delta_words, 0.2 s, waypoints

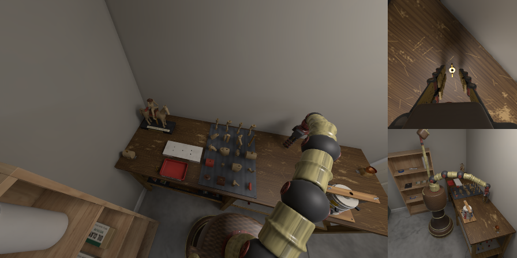R 716 901 552, -1 100 0, 85 1 52, 36. Base. Head 16 52. Camera 1767, 0 79 61, 100 0 0

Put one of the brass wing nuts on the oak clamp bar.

R down 19 tipaway 0 close 22
